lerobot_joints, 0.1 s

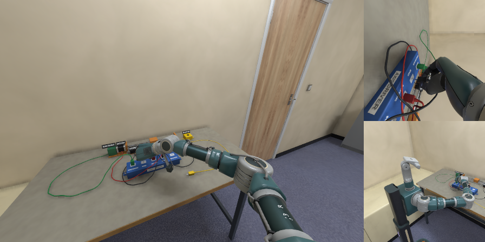R joints 80 32 -81 79 95 -33 -75, 712 17 83, 73 14 -67, -14 99 6, 2, tips 12 35 124, 16 61 126, 6 45 63, -10 43 56, -22 42 51. Torso joints 612. Base. Head -17 23. Camera 143 -30 520, 88 -27 -39, -29 -96 0
{"j1.pos": 79.6, "j2.pos": 32.0, "j3.pos": -80.5, "j4.pos": 79.0, "j5.pos": 94.5, "j6.pos": -32.9, "j7.pos": -74.9, "grip.pos": 3, "thumb_x.pos": 12.0, "thumb_y.pos": 35.4, "thumb_z.pos": 123.6, "index_x.pos": 15.9, "index_y.pos": 61.2, "index_z.pos": 125.7, "middle_x.pos": 6.3, "middle_y.pos": 44.6, "middle_z.pos": 63.0, "ring_x.pos": -10.0, "ring_y.pos": 43.3, "ring_z.pos": 55.7, "little_x.pos": -21.9, "little_y.pos": 41.6, "little_z.pos": 50.8, "t1.pos": 612.1, "forward.pos": 0.0, "left.pos": 0.0, "turn_left.pos": 0.0, "pan.pos": -17.0, "tilt.pos": 22.7}

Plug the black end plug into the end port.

{"j1.pos": 78.6, "j2.pos": 31.6, "j3.pos": -79.9, "j4.pos": 78.0, "j5.pos": 95.7, "j6.pos": -33.3, "j7.pos": -77.4, "grip.pos": 0, "thumb_x.pos": 19.2, "thumb_y.pos": 67.4, "thumb_z.pos": 108.6, "index_x.pos": 22.9, "index_y.pos": 26.2, "index_z.pos": 106.7, "middle_x.pos": 6.3, "middle_y.pos": 44.7, "middle_z.pos": 63.2, "ring_x.pos": -10.2, "ring_y.pos": 43.5, "ring_z.pos": 55.5, "little_x.pos": -21.5, "little_y.pos": 41.6, "little_z.pos": 50.8, "t1.pos": 612.1, "forward.pos": 0.1, "left.pos": 0.0, "turn_left.pos": 0.0, "pan.pos": -16.9, "tilt.pos": 22.5}
